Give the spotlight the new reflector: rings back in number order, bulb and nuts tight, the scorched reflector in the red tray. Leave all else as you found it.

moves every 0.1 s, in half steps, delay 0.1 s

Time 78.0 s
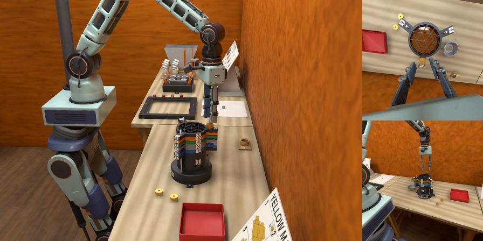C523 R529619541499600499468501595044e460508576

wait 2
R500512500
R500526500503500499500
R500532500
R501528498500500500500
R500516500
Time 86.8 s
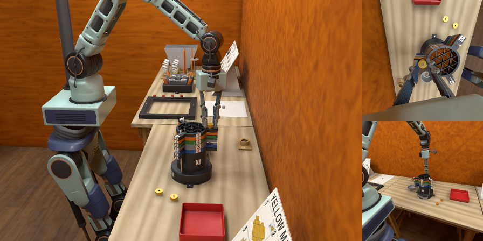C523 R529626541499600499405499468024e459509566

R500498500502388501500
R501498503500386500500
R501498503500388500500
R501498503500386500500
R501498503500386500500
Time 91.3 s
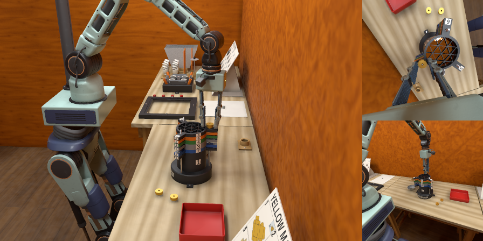C523 R529626541499600500406499535034e461509569

R500500500500612500500
R501500498500612500500
R500500500500606500480
R500500500500568500500
R499498502500516500500
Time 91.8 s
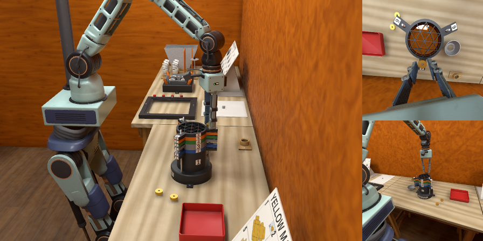C523 R529625541499600500478500598029e463509575

R499498502500456500500
R499498502500410500500
R499498502500390500500
R499498502500386500500
R499498502500386500500
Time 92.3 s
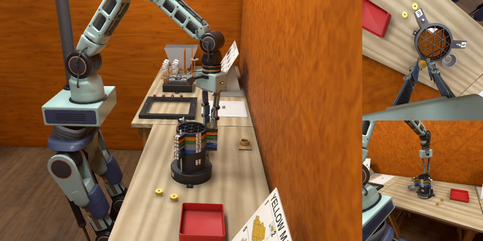C523 R529626541499600500426499568024e462509573

R499498502500386500500e488498470
R499498502500390500500
R500498500500388500500
R500498500500386500500
R500498500500384500500
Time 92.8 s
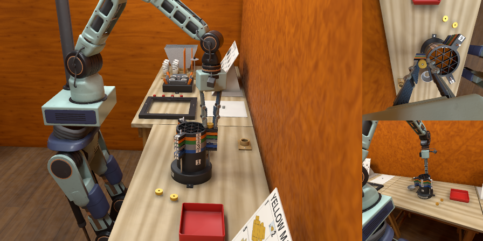C523 R529626541499600499405499469024e459509566

R500498500500388500500
R502498501500386500500
R502498501500386500500
R502498501500388500500e489506466
R501498503500388500500
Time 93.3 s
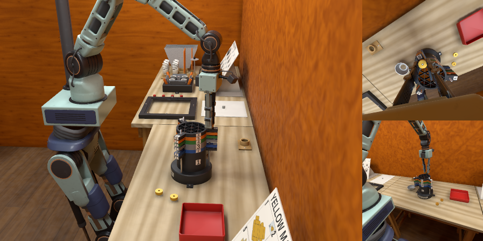C523 R529626541500600500480499402024e456509559

R501498503500386500500
R501498503500386500500
R501496503500386500500
R501496503500386500500
R501496503500386500500
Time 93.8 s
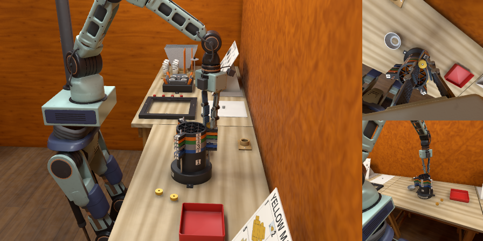C523 R529626541500600500576500435024e454511551

R501496503500388500500e490516464
R501496503500388500500
R501496503500386500500
R501496503502386501500
R501496503502388501500
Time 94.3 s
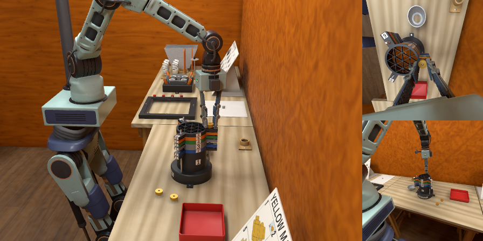C523 R529626541500600500594500534024e451515542

R501496503500394500500
R501496503500434500500
hold
hold
R501496503500500500500
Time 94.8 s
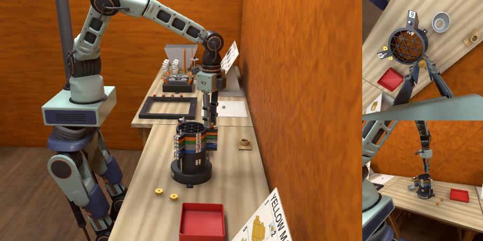C523 R529626541499600500557500582024e450519536

hold
R501496503500502500510
hold
R499500502500508500500
R498504499500548500500
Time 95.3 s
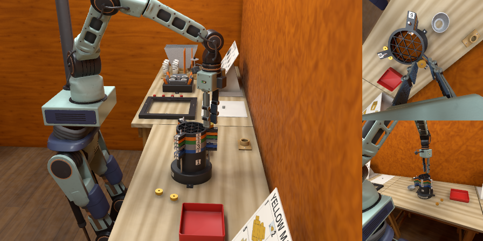C523 R530625541500600500558500582034e450518536

R498502499502590501500e506486520
R499500502500610500500
R500502500500612500500
R500500500500614500500
R501500498500612500500
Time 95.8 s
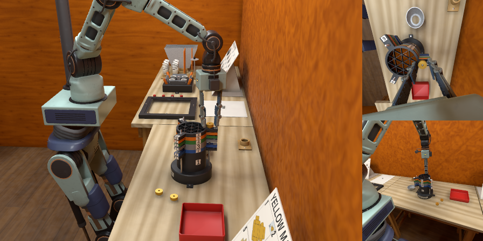C523 R529626541500600500600500509034e452515543

R498500499500612500500
R500500500500612500500
R500500500500614500500e508492526
R500500500500612500500
R498500499499612502500
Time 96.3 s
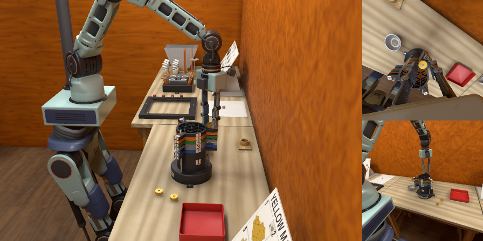C523 R529625541500600500557500418034e454511551

R500500500499614502500
R500500500500612500500
R500500500500614500500
R500500500500612500500
R500500500500614500500
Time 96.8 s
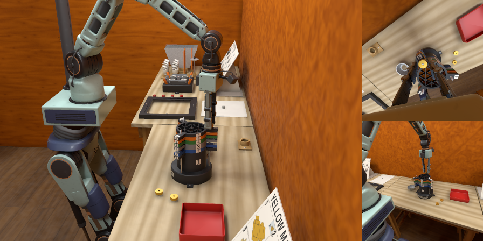C523 R529625541499600500456499410034e457510559

R500500500500612500500
R500500500500610500500e506498520
R500500500498614499500
R498500499499614502500
R500500500500614500500
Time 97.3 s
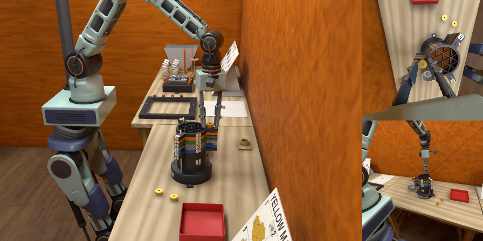C523 R529625541499600500400499494034e459509566

R500500500500612500500
R500500500500614500500
R500500500500610500500
R500500500499610502500e508502521
R500500500499604502480
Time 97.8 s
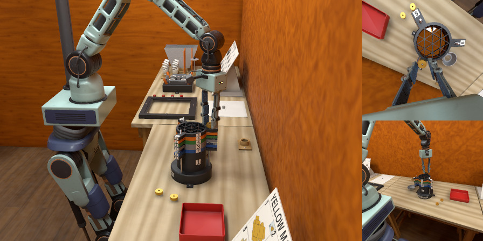C523 R529625541499600500445499583034e462509573

R500500500500568500500
R500498500500518500500
R499498502500456500500
R499498502500410500500
R499498502500390500500
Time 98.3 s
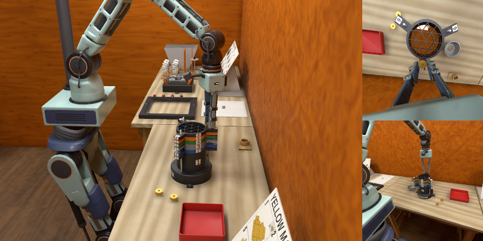C523 R529625541499600500461500592024e463509575

R499498502500384500500
R499498502500386500500
R499498502500386500500
R500498500500388500500e488498470
R500498500502388501500
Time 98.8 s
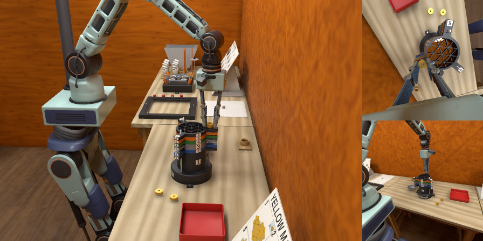C523 R529625541499600499401499510024e460509569

R500498500502388501500
R500498500500386500500
R500498500500386500500
R502498501502388501500
R502498501500386500500
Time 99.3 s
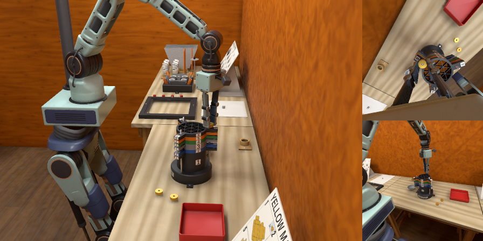C523 R529625541499600499442499418024e457509562

R502496501500388500500
R502496501500390500500e488506468
R501496503500388500500
R501496503500386500500
R501496503500386500500
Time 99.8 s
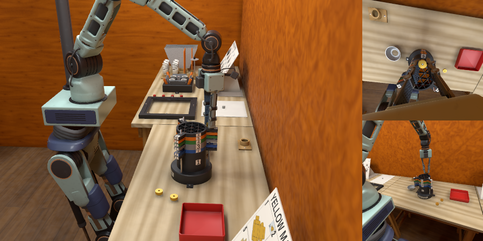C523 R529625541499600499542500409024e455510554

R501496503502386501500
R501496503502386501500
R501496503500386500500
R501496503500386500500e489516462
R501496503502388501500
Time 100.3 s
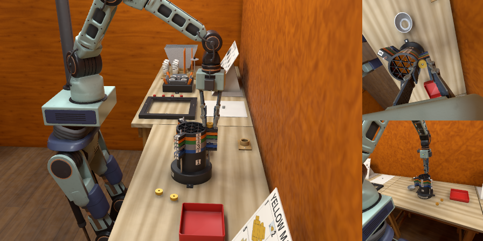C523 R529625541500600499600500493024e452513547

R501496503502388501500
R501496503502388501500
R501496503500396500500
R501496503500432500500
hold
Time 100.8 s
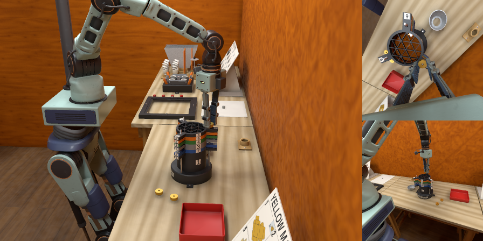C523 R529625541499600500561501579024e450518537

hold
hold
R500500500500500500500
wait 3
R500500500500502500510
hold
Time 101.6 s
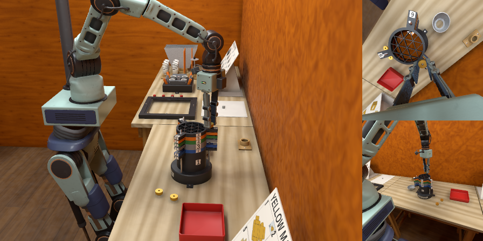C523 R529625541499600500557501582024e450519536

R499500502500500500500
hold
R500500500500518500500
R500498500500564500500
R499496502500600500500
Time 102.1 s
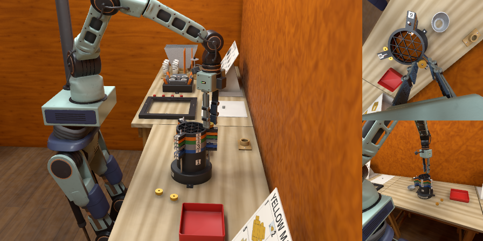C523 R529625541500600500561500579034e450518537

R499498502500614500500
R499500502500616500500
R500500500500618500500
R500500500500616500500
R500500500500616500500e507490528
